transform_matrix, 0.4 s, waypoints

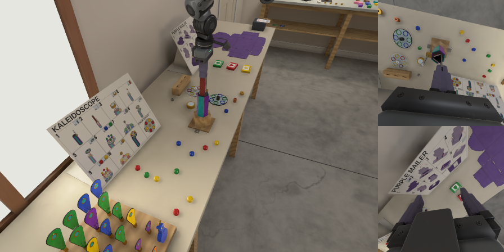R 479 -204 371, 16 -10 -98, -56 -83 -1, 94. L 246 416 286, 0 0 -100, 1 100 0, 2. Base. Camera -36 1244 778, 29 -68 -67, -92 -38 -1
right matrix: 0.813 -0.561 0.157 0.479 -0.553 -0.828 -0.096 -0.204 0.184 -0.009 -0.983 0.371; gripper: 0.094
left matrix: -1.000 0.007 -0.003 0.246 0.007 1.000 -0.002 0.416 0.003 -0.002 -1.000 0.286; gripper: 0.002
base: 0.000 0.000 0.000

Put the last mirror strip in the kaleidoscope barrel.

left matrix: -1.000 0.020 -0.003 0.246 0.020 1.000 -0.002 0.417 0.003 -0.002 -1.000 0.214; gripper: 0.000
